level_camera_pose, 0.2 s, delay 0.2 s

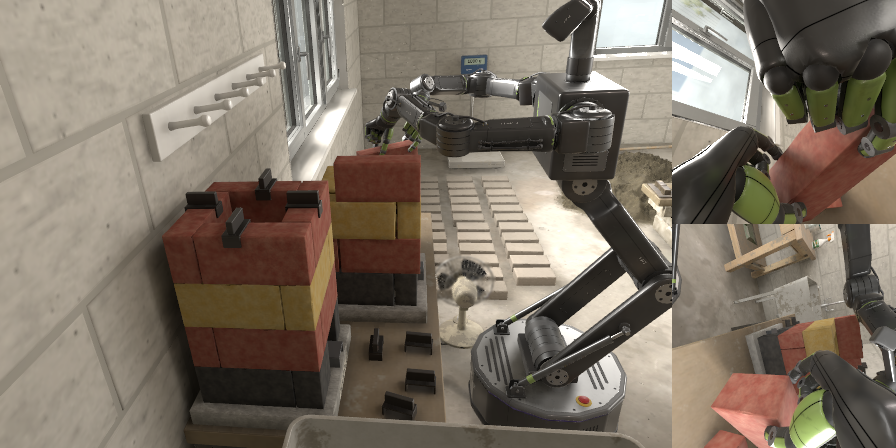R 205 523 1628, -53 83 -14, 23 -1 -97, 31, tips 14 15 124, 15 79 125, 6 45 63, -10 43 56, -22 42 51. L 103 530 1601, -27 96 -6, 25 1 -97, 33, tips 17 -13 125, 17 -77 125, 6 -45 62, -10 -42 56, -22 -42 50. Base. Camera 813, -3 44 90, 100 7 0
R551631657447583486523499403031t500500500i500500500m500500500r500500500l500500500 L526632650473596494525501403033t500500500i500500500m500500500r500500500l500500500 B500500500

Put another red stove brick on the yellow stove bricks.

R546614655454585476545499410016t501531492i504469492 L522614643484598492546500411018t500469493i503531491r499501501l501500500
